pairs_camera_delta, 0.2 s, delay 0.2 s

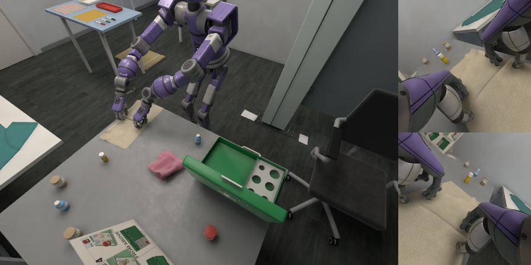R -499 -108 1205, -1 62 79, -33 74 -59, 29, tips 15 23 124, 24 67 126, 6 68 125, -10 40 66. L -367 -54 1165, -1 61 79, 63 -61 48, 34, tips 14 -20 125, 23 -70 125, 6 -68 125, -10 -40 66. Base. Camera 1648, 1 -61 -79

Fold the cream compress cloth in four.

R: position x=-1 y=+2 z=+3 rotation rx=+0.2 ry=+0.0 rz=+0.0 grip=-13 thumb thumb_x=+0 thumb_y=+5 thumb_z=+0 index index_x=+0 index_y=-10 index_z=+0 middle middle_x=+0 middle_y=-8 middle_z=+0 ring ring_x=+0 ring_y=+0 ring_z=+0 | L: position x=+1 y=+5 z=+5 rotation rx=-0.3 ry=-0.1 rz=-0.1 grip=-6 thumb thumb_x=+1 thumb_y=-1 thumb_z=+0 index index_x=+0 index_y=+6 index_z=+0 middle middle_x=+0 middle_y=+6 middle_z=+0 ring ring_x=+0 ring_y=+1 ring_z=+0 | base forward=+0 left=+0 turn_left=+0.0
